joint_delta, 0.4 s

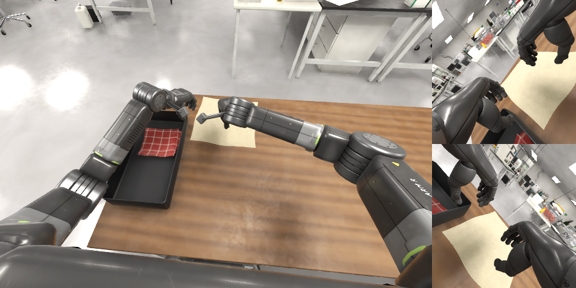R joints 64 15 -82 84 22 -63 61, 564 25 112, 18 -1 -98, 94 28 17, 42, tips 15 18 124, 21 75 125, 4 75 125, -13 75 121, -27 78 109. L joints 34 25 -27 89 35 -61 -2, 586 173 116, 18 -3 -98, -88 44 -18, 41, tips 15 -19 124, 21 -75 125, 4 -75 125, -13 -76 122, -27 -78 109. Torso joints 368. Base. Head 6 54. Camera 67 8 650, 58 6 -82, 10 -100 0

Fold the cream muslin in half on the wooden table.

R510525525424571539464501t500500500i500500500m500500500r500500500l500500500 L567419491386398469603501t500500500i500500500m500500500r500500500l500500500 B500500500
